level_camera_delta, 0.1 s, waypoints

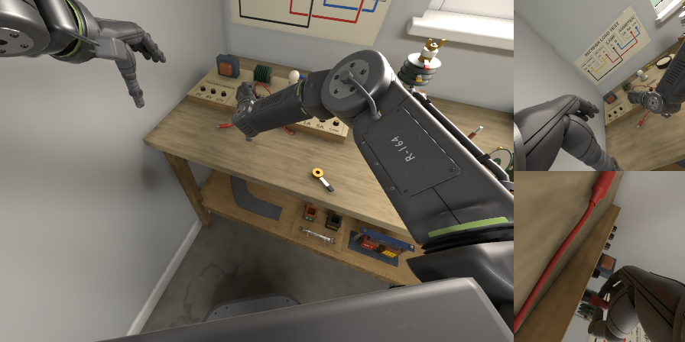R -1 425 621, 56 31 77, -78 -11 62, 7, tips 12 25 89, 15 52 92, 6 38 53, -8 36 47, -18 35 42. L -182 199 338, 4 97 24, -15 25 -96, 81, tips 13 10 103, 18 -89 104, 3 -90 105, -11 -90 102, -24 -88 86. Base. Camera 483, 0 81 59, 100 0 0

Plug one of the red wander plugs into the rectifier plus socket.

R496494492500499500509t502493501i499507500m500500504r500499504l500498504 L500500500 B500500500
